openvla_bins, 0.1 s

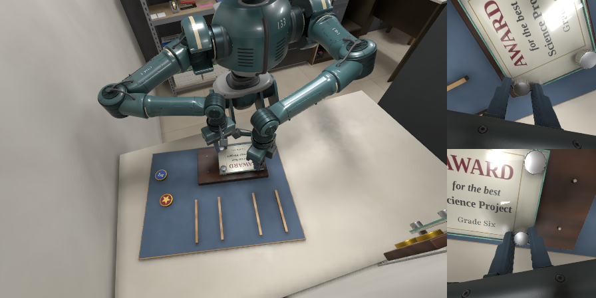R -9 -6 772, 8 58 81, -89 41 -21, 21. L 128 49 718, 8 59 81, 56 -69 45, 30. Base. Camera 685, -8 -58 -81

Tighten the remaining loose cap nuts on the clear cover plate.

128 128 128 128 128 128 0 128 128 128 128 128 128 69 128 128 128
